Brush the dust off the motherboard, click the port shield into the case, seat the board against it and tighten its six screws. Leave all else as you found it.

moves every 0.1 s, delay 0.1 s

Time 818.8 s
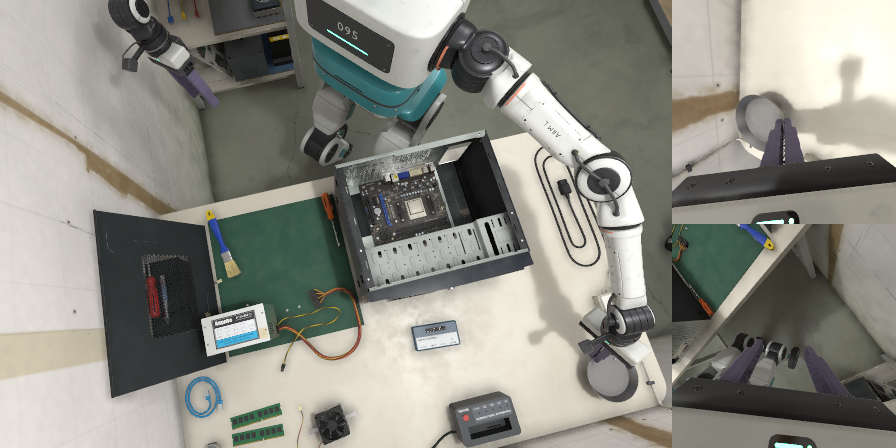C577 R412734393528594480423535554076e402670481 L665763228525589463449545574003e623674317

R500506501e500511500 L500505500e504509503
hold
L500500500
hold
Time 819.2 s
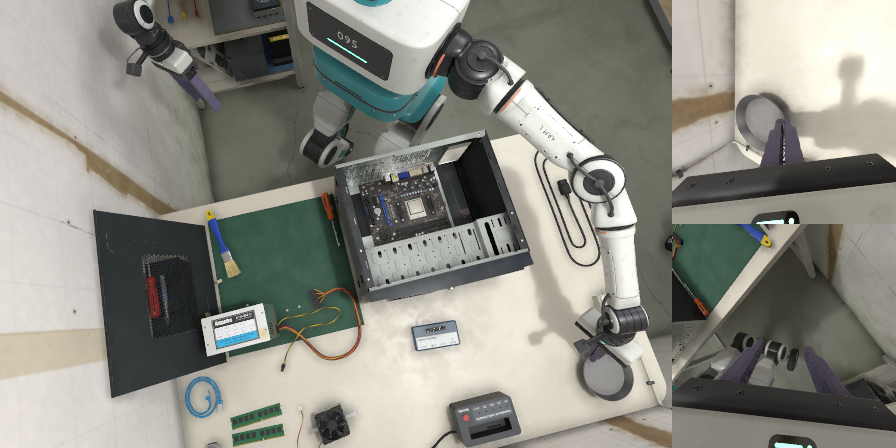C577 R412736393528594480423534553076e402673481 L665765228525589463449545573003e623676318

hold
L500506499
L500511498
L501511499
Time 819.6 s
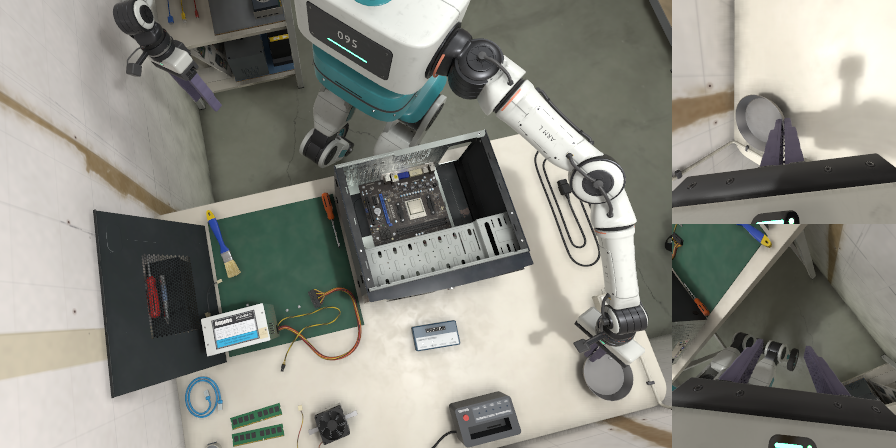C577 R412736393528594480423534554076e402673481 L665768228525590463449545574003e622678317

L501507500
L500504500
L500503500
hold
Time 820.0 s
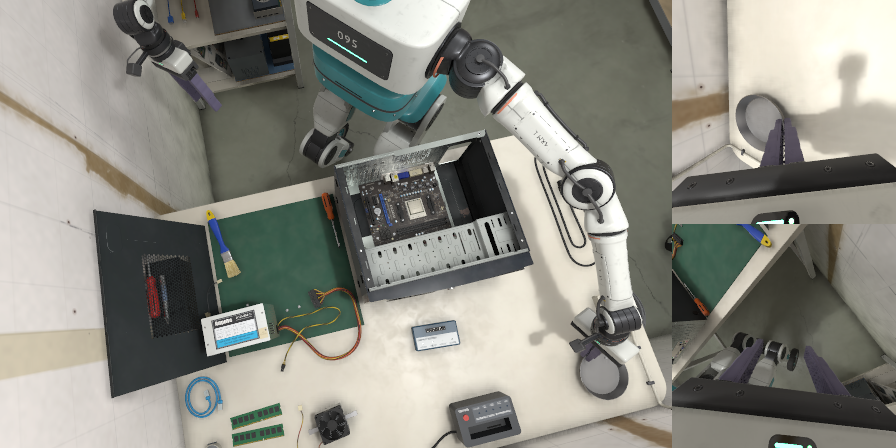C577 R412736393528594480423534554076e402673481 L665771228525589463449545573003e621679316

hold
hold
L500501500500500500512
hold
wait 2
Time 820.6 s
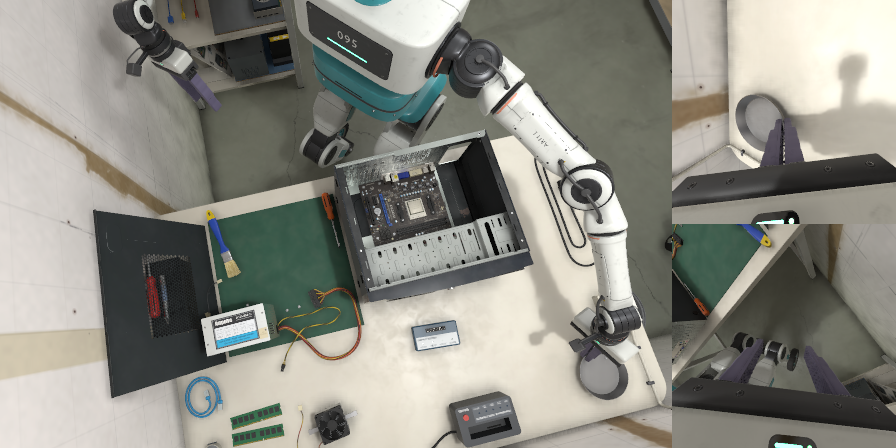C577 R412736393528594480423534554076e402673481 L665771228525589463449545573015e621679316

hold
hold
L499495502
L496485506
L493476511
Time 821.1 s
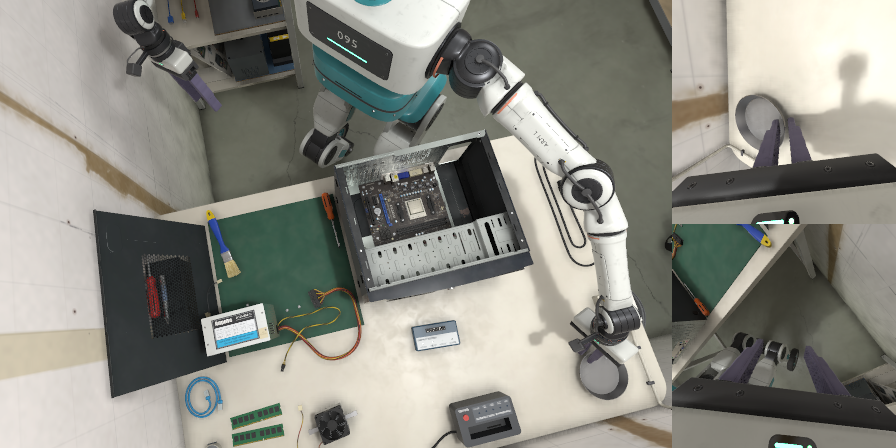C577 R412736393528594481423534554076e402673481 L664769229526589463449545573015e624676319

L489471515
L487467519501500501540
L485461523501500500540
L484458525500500500540
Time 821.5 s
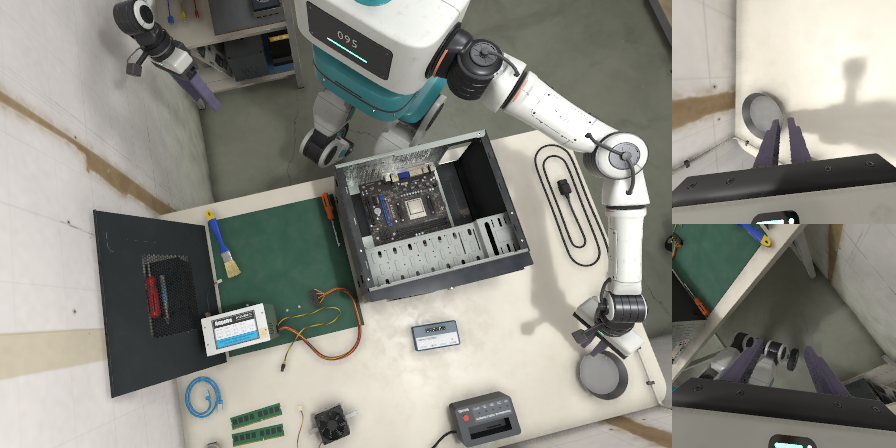C577 R412736393528594481423534554076e402673481 L659756236525590463449544574015e636673335

L484457526500500500540
L484458526501500500540
L484458526501500500540
L483459527501500500522e508500523
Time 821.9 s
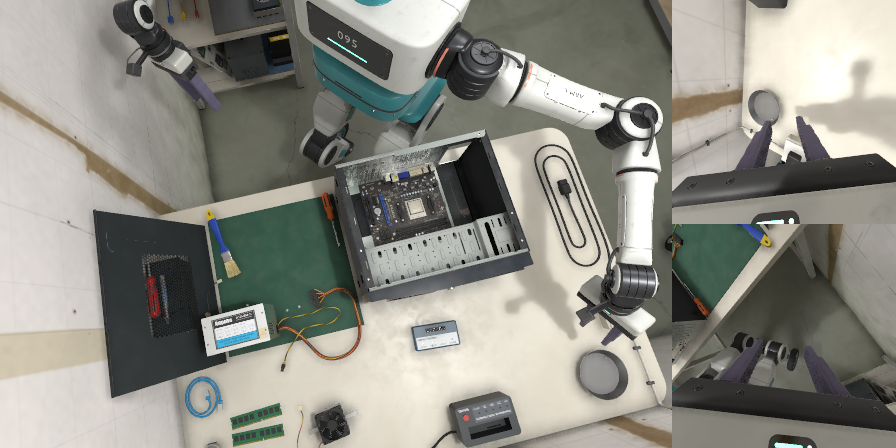C577 R412736393528594481423534554076e402673481 L652736247526589463449545573055e642673349

L483459527e506501520
L483459526e504500514
L482459526e503499511
L485467522e502500508
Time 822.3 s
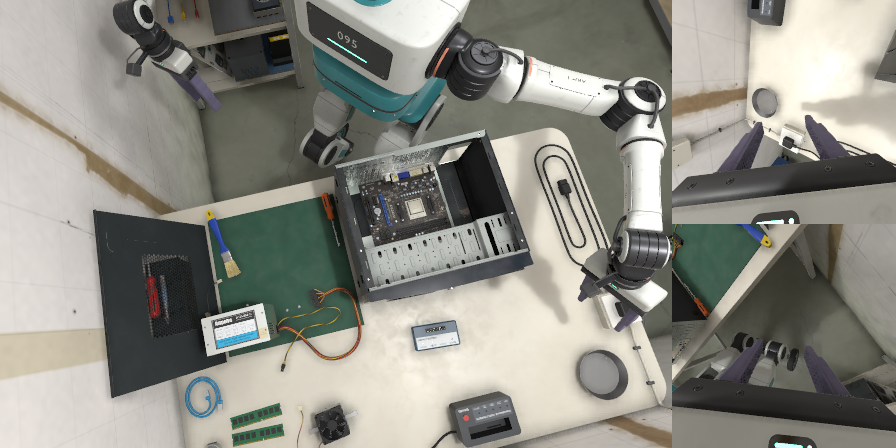C577 R412736393528594480423534554076e402673481 L645718259526589462449546573077e644673356

L491482513
L496494504
hold
L499500500
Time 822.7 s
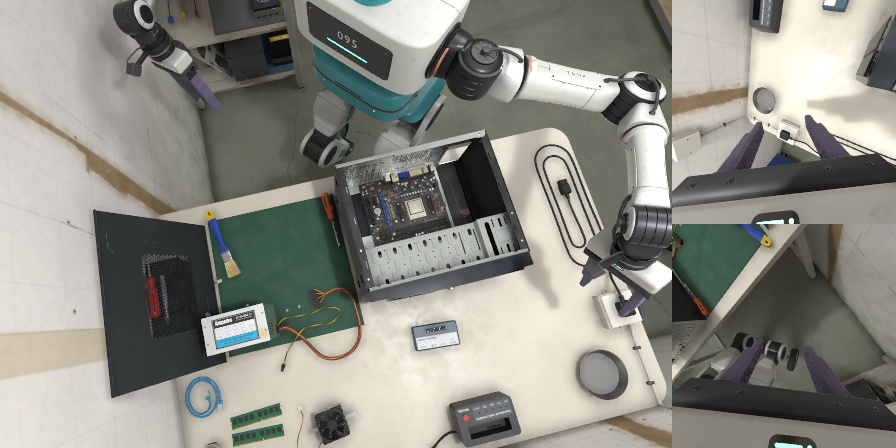C577 R412736393528594480423534554076e402673481 L642710263526589463449545573077e645673357

hold
hold
hold
hold
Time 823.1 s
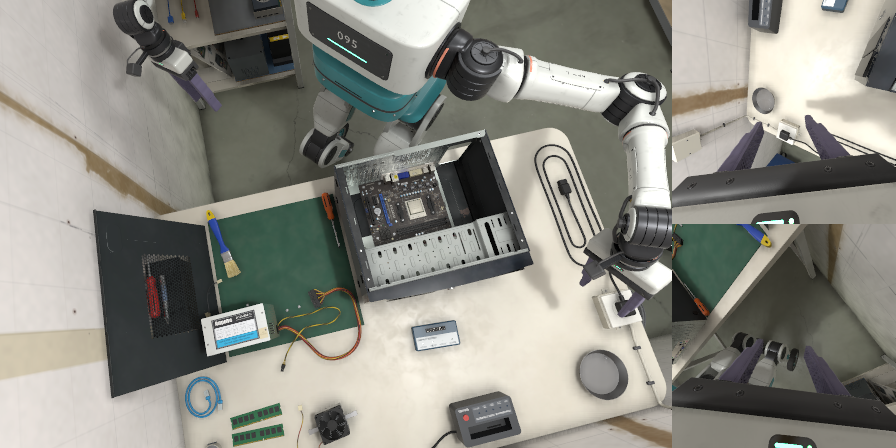C577 R412736393528594480423534554076e402673481 L641710263526589463449545573077e644673357

hold
hold
hold
hold
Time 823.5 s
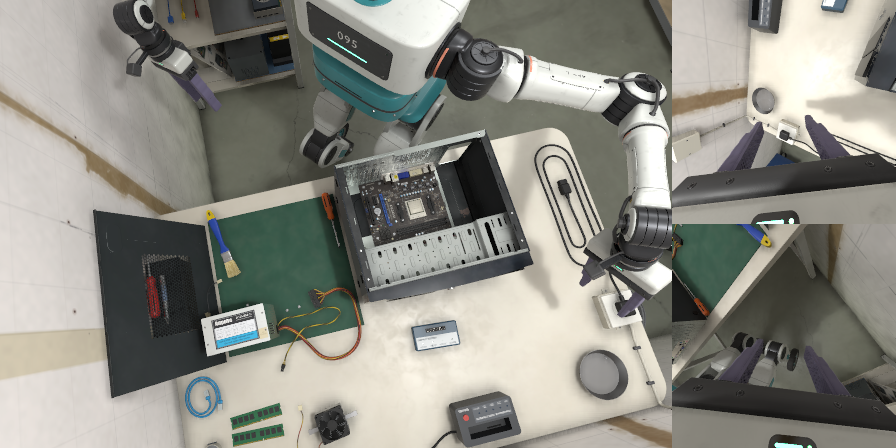C577 R412736393528594480423534554076e402673481 L641710263526589463449545573077e644673357

done
